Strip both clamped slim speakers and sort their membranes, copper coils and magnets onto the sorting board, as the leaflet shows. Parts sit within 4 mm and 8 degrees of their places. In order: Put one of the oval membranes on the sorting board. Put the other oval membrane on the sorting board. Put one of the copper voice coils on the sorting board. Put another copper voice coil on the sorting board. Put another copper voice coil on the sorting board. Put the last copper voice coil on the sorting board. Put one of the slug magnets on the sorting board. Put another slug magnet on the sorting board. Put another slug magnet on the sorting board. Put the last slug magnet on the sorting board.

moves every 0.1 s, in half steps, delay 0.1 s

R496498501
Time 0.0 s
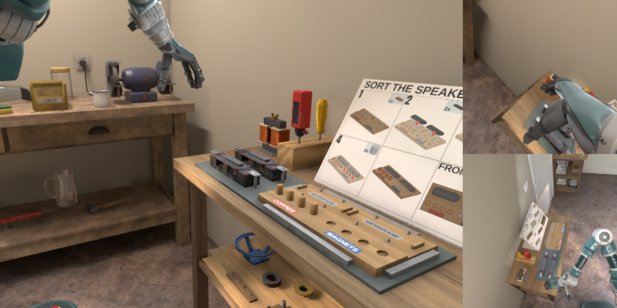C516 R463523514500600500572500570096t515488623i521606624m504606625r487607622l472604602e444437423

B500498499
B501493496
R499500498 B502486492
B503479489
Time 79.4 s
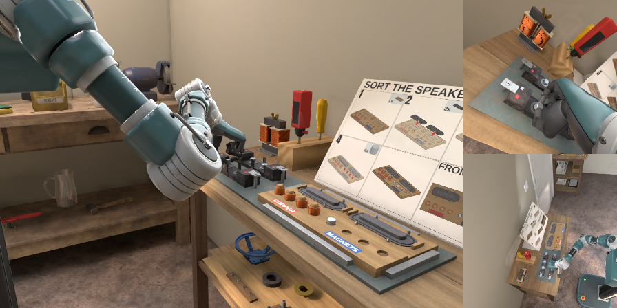C516 R500575482500600500588500547004t518533606i518559609m506545563r490543556l478542551e481543388

R516454467t501510495i502488493
R533464442501500502500t501509496i499489493
R542476422501500504500t502508496
R547486411502500506500i502490494e511468405
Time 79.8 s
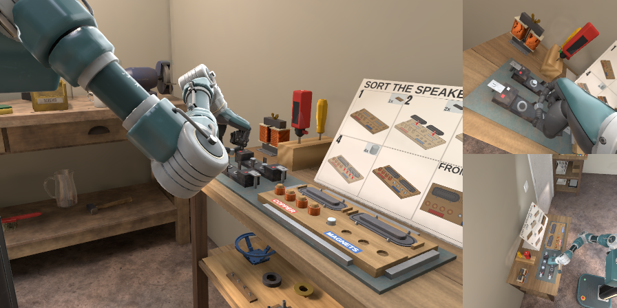C516 R504566475499600500588500547004t517533606i518559609m506545563r489543556l478542551e484540382

R549494411t501508496e505462401
R550498413501500504500
R548498413502498506500t500507496
R549498411502498506500
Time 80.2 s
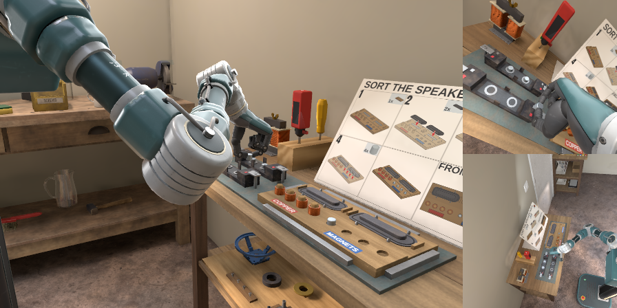C516 R515564455496600502588503547004t518533606i518559609m506545563r489543556l478542551e484533362

R551498410502500506500
R549498411502500506500
R549500411502500506500
R549500411502500506500
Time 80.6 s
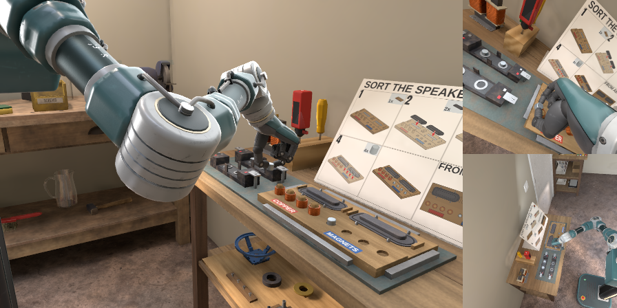C516 R526564436491600504588506548004t518533606i518559609m506545563r489543556l478542551e481523343

R552498412502500506500
R550498413501500504500
R549500411501500504500
R549502411501500504500
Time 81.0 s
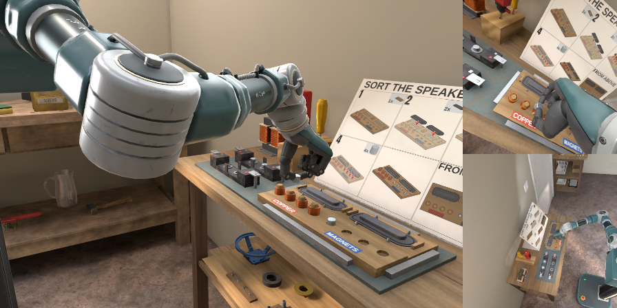C516 R537564416487599506587509548004t518533606i518559609m506545563r489543556l478542551e477511331

R550506413501502504500
R545514418501502504500
R540522427
R531530443
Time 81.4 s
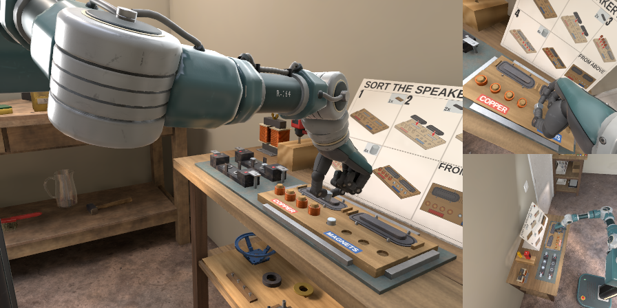C516 R548566397484598507587511547004t518533606i518559609m506545563r489543556l478542551e474503326

R521536463500500500500
R509534482
R501528496
R498514501
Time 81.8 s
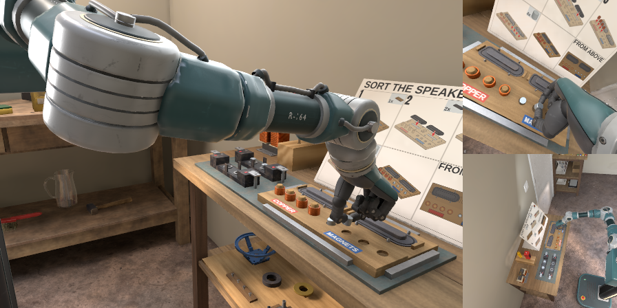C516 R553573387483598507587511548004t518533606i518559609m506545563r489543556l478542551e474505326

Re503498501
hold
hold
hold
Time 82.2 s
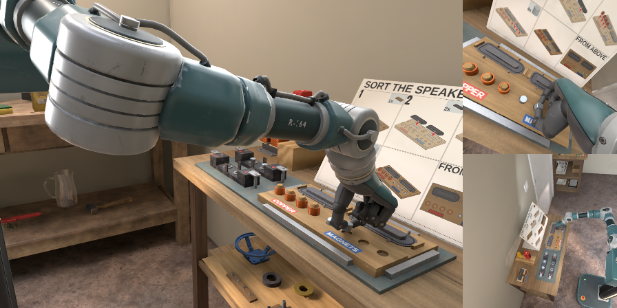C516 R553575387484598507587511547004t518533606i518559609m506545563r489543556l478542551e474505326

R496500499
R496502499
R496504501
R498504501
R498502501
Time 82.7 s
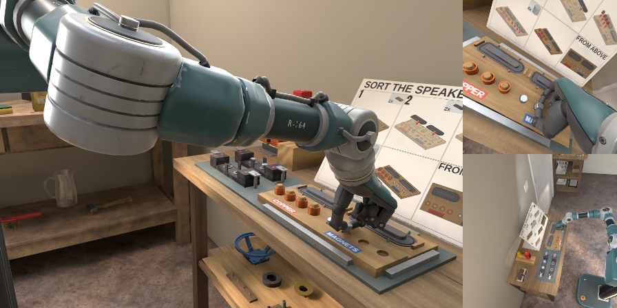C516 R553576387484598507587511547004t518533606i518559609m506545563r489543556l478542551e474505326

R500502500
hold
R500500500
R496500501499500490500
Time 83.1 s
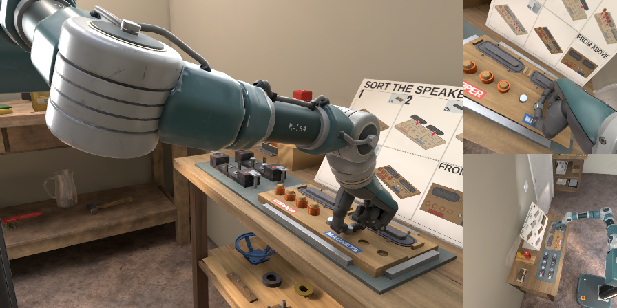C516 R553577387484598507587511547004t518533606i518559609m506545563r489543556l478542551e474506326

R494500502497500480500
R492500501496500476500t499507497
R492500503496500478500
hold
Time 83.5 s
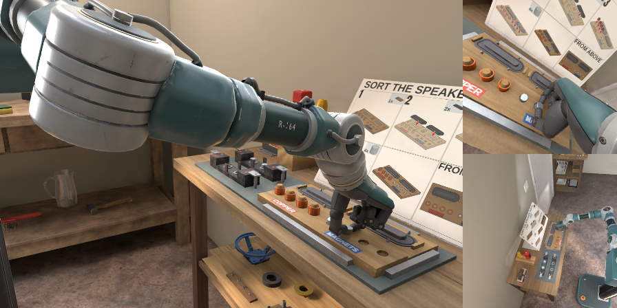C516 R553577387495600505588502547004t518533606i518559609m506545563r489543556l478542551e472504324

R496498501501500496500
hold
hold
hold
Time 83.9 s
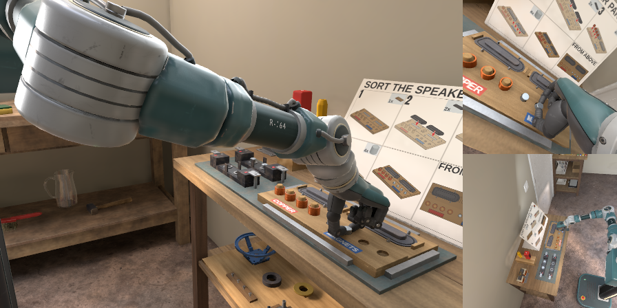C516 R553577387501600505588497547004t518533606i518559609m506545563r489543556l478542551e471503323

hold
Rt500503498i501495497
R498496501t501500500i500499500
Rt500499500i500501500
Rt500498500i500501499
Rt499497500i500502499
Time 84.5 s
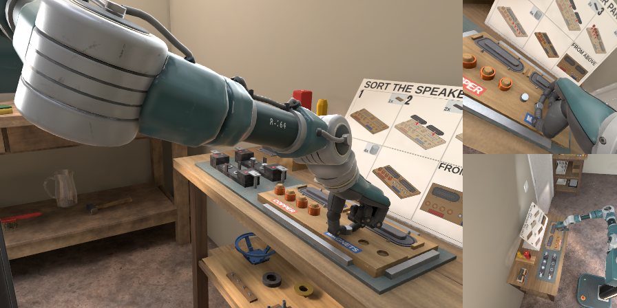C516 R553577387501600505588497547005t518532607i518560610m506545563r489543556l478542551e471502323

Rt500497500i500502500
R496496501t499494500i499507500m500499504r500498504l501498502
R496486501t499497500i499505500m500498507r500499503l500499502
R497472503t500499500i500503499m500498507r500498507l500499504
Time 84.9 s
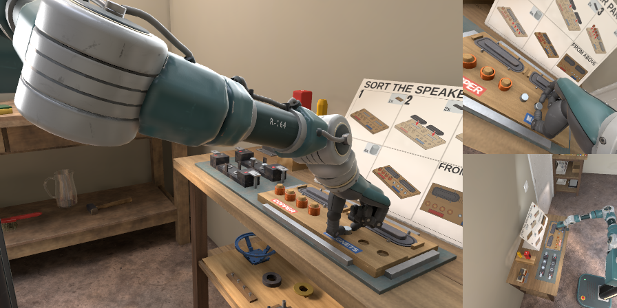C516 R553577387501600505588497547011t518528607i518564609m507544564r490543557l478542551e471502323

R493460515m500500506r500500504l500499503
R486454532m500501504r500500504l501498504
R478462559497500499500m500501503r500500502l501499503
R472474582r500500502l501499504
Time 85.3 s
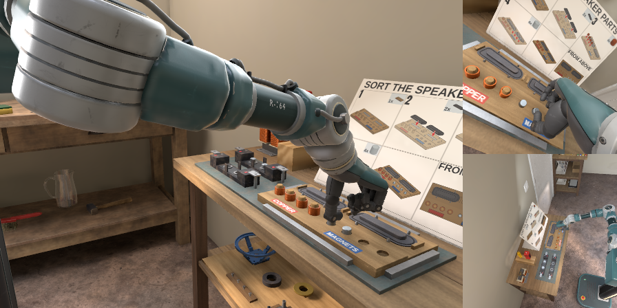C516 R552569390501600505588497547013t517527607i518567608m506543572r490541563l478540556e472500322

R469484593r500500502l501500502
R468490596498500501500
R467496599r500499501
R467498599
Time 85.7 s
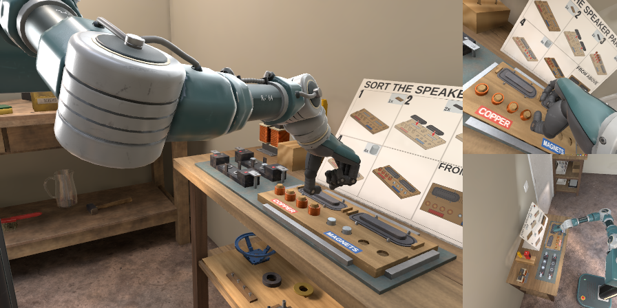C516 R547566409501600503588498547013t517527607i518567608m506544574r490541565l479539559e475510329

R468498596497500499500
R468498596
R469498598
R468500596
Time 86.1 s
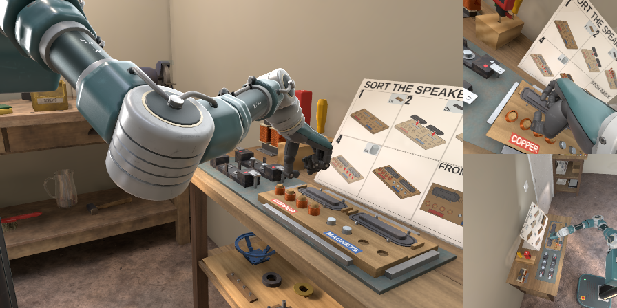C516 R540566430501600502588498547013t517527607i518567608m506544574r490540566l479539559e481523344

R468500596498500501500e523534579
R468498596e521528584
R468500596e516526588
R466504597
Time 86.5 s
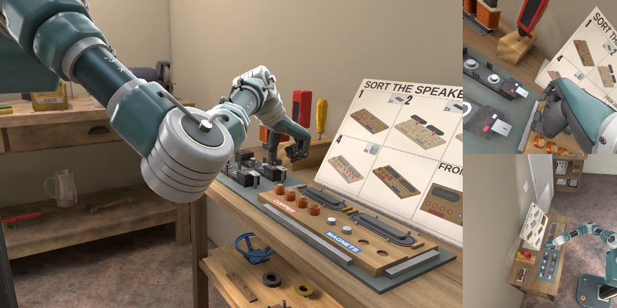C516 R534566451500600501588499547013t517527607i518567608m506544574r490540566l479539559e485532362

R469508592
R472510584497500499500
R477518567
R482524551
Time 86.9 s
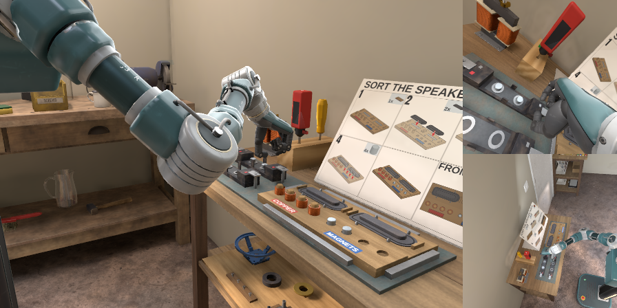C516 R527568473500600499588500548013t517527607i518567608m506544574r490540566l479539559e487537383

R487528530
R494526513
R497518503
hold
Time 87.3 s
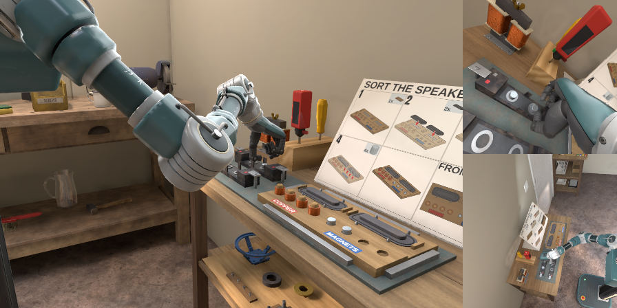C516 R526573479501600499588500548013t517527607i518567608m506544574r490540566l479539559e485539387

hold
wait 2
R497504499
R497510499
R497514499
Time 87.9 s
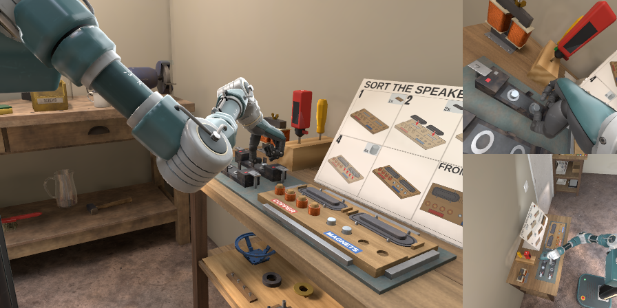C516 R526575479501600499588500548013t517527607i518567608m506544574r490540566l479539559e485540387

R496514501t500503500i500497500
R496512501t500505500i500495500
R498508501i500495500
Rt500503500i501495500
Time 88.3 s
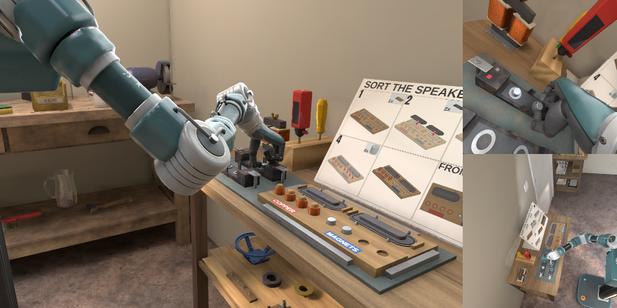C516 R525578479501600499588500548010t518529607i518564608m507544574r490540566l479539559e484540386

Ri501495500
Rt500497500i501495500
Rt500501498i500497498
Rt501510495i502490494m500500498r500500498l500501498
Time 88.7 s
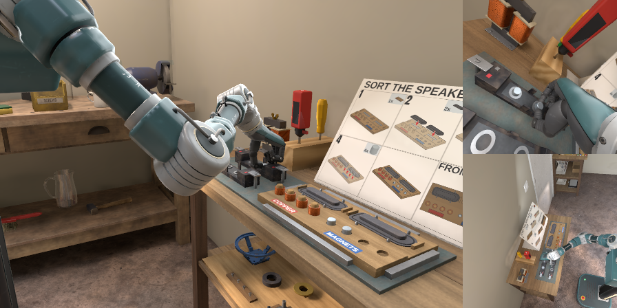C516 R526578478501600499588500548006t517531607i518559609m507544574r490540566l479539559e484541386

Rt502518491i503485489m500500497r500500497l500500497
R496496501t502518491i503483489m500500497r500500497l501500497
R496494501t502519490i503481488m500500497r500500497l501500498
Rm500500497r500500497l501501498
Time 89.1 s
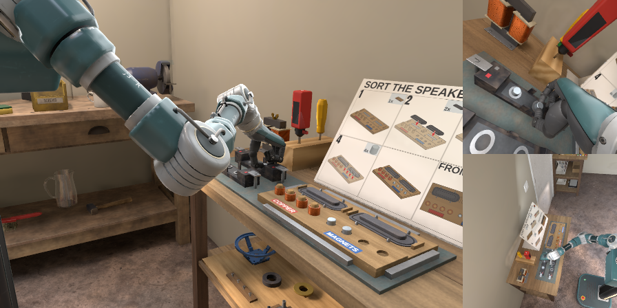C516 R526578478501600499588500548003t518533606i519559608m507544571r490540563l479539556e484541386

R496492501m500500497l500500498
R496492501i504480486m500500497r500501497l500500498
R496490501
Rm500500497r500501497l500501498
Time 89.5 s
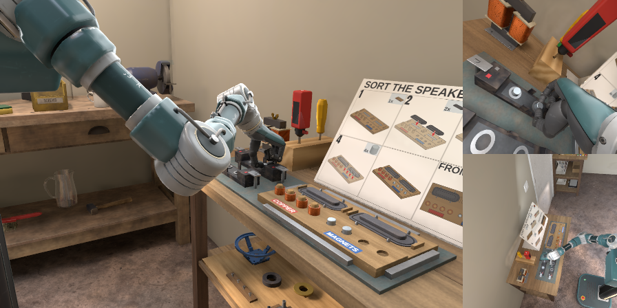C516 R526578478501600499588500548003t517533607i519559609m507544567r490541560l479540554e484541386

R498488501
hold
R496486501t503518488m500501498r500501499l500501499
hold
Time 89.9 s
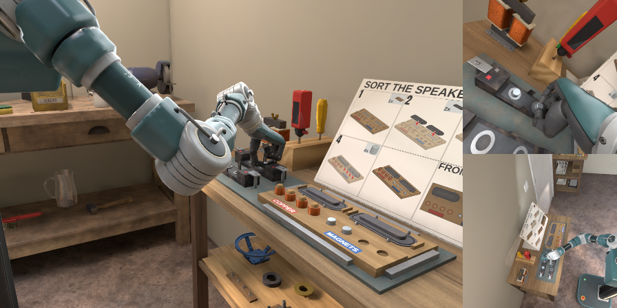C516 R526576479501600500588499548003t517533607i518558609m507544564r490541557l478541552e484540386

hold
R500502500
hold
hold
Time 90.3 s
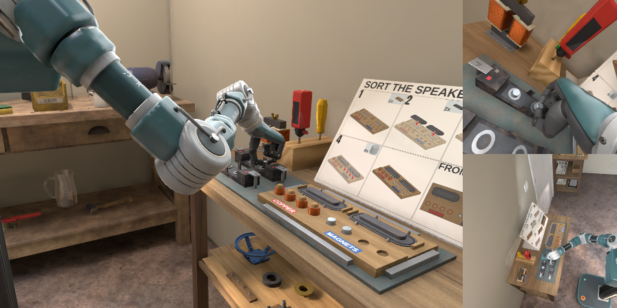C516 R526576479501600499588500548003t518533606i518559609m507545563r490542557l478541551e484540386

hold
R496482501t501515491i504483488r500501499e510490499
R499464496501500502500t500513493i503485490
R505452479t500511494i503487491
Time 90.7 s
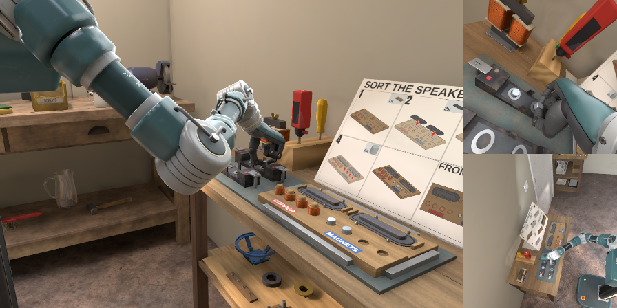C516 R525575478501600499588500548003t518533606i518559609m507545563r490543556l478541551e485539386

R511450458501500502500t500510495i502488492
R520462429501500504500t500509495
R529476407502500506500i502489493
R532488398502500506500t500508496
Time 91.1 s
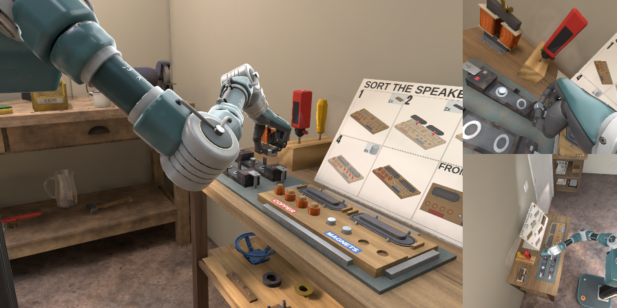C516 R528566470499600501588501548003t518533606i518559609m507545563r490543556l478541551e487536378

R532492398501500504500i502490494
R532498398502500506500t500507496e488464407
R532498398502500506500e485458408
R534498397502500506500e480456414
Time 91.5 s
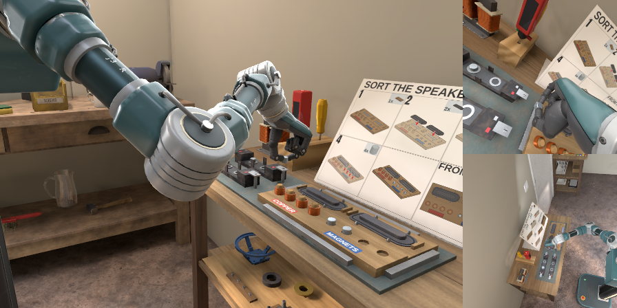C516 R535564447495600502588504547004t518533606i518559609m507545563r490543556l478541551e485530358

R532498398502500506500
R531500396503500508500
R532500398503500508500
R534498397502500506500
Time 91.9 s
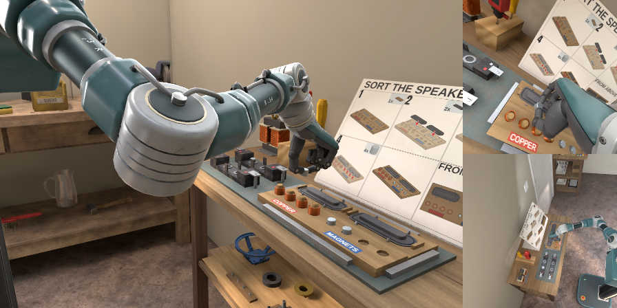C516 R543564424490599504588507548004t518533606i518559609m507545563r490543556l478541551e481520341

R532498398501500504500
R532500398501500504500
R532504398502500506500
R531512402
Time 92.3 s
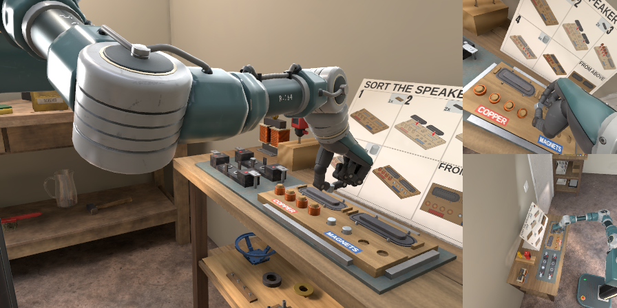C516 R550564401486599506587509548004t518533606i518559609m507545563r490543556l478541551e476509329

R528520412501500502500
R520530431501500502500
R513538453
R507536476
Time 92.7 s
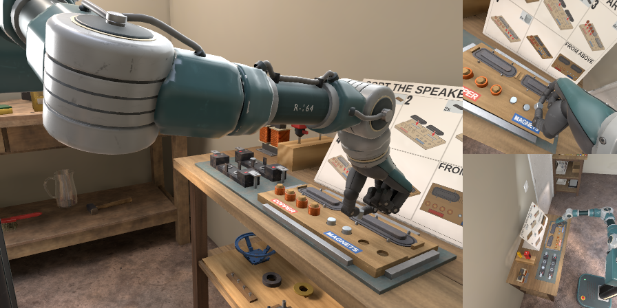C516 R556568382484598507587511548004t518533606i518559609m507545563r490543556l478541551e473505325

R499530492
R496516499
R496504501
hold
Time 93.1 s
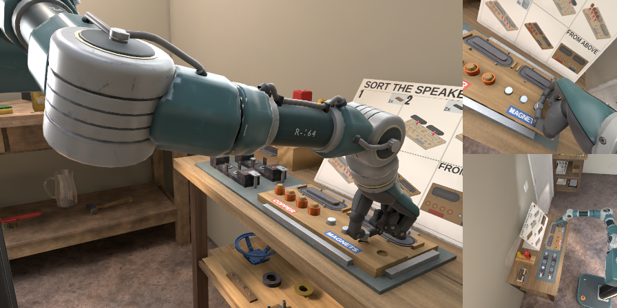C516 R557575379483598507587511548004t518533606i518559609m507545563r490543556l478541551e473508326

hold
R498498501
R500500500
R500502500
R498504501
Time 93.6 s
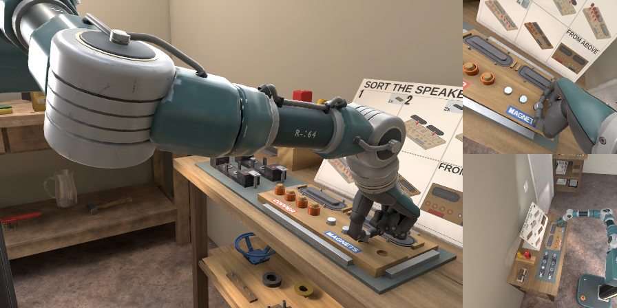C516 R558575379484598507587511548004t518533606i518559609m507545563r490543556l478541551e473508326

R498504501
R498504501
R500502500
Rt499506497
